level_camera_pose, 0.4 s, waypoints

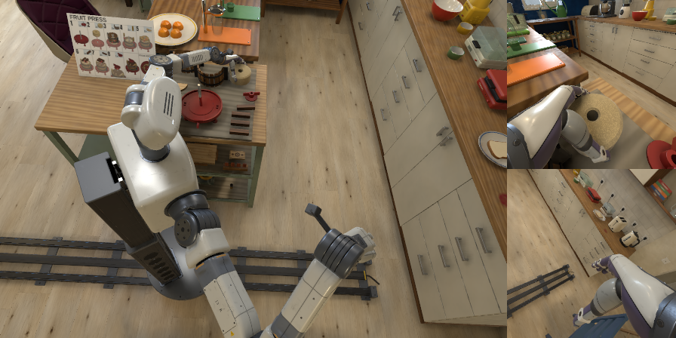R 288 737 211, 0 100 0, 87 0 48, 96, tips 15 -12 123, 21 106 124, 4 106 125, -13 107 122, -28 104 102. L 14 1116 1287, 52 83 -19, -37 1 -93, 96, tips 15 17 120, 22 -112 121, 4 -111 123, -13 -106 121, -28 -103 103. Base. Camera 2023, 7 86 51, 100 -8 0
R572684303500600500587500548096t500500500i500500500m500500500r500500500l500500500 L503779572552583481463501407096t500500500i500500500m500500500r500500500l500500500 B500500500

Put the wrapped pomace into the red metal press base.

L504777571553583481463502407096t500474505i499520506m500514503r500505501l500502501
